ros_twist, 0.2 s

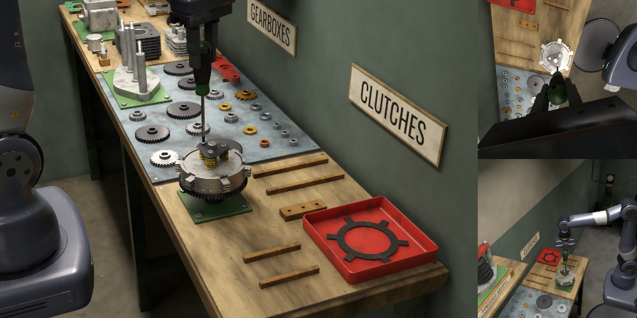R 432 115 304, -1 -1 -100, -87 -49 1, 32. Base. Camera 83 -880 715, 33 79 -51, 92 -39 0

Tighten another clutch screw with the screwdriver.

twist: {linear: {x: -0.009, y: -0.002, z: 0.000}, angular: {x: 0.02, y: -0.03, z: -2.22}}
gripper: {position: 0.021}
cmd_vel: {linear: {x: 0.000, y: 0.000}, angular: {z: 0.00}}
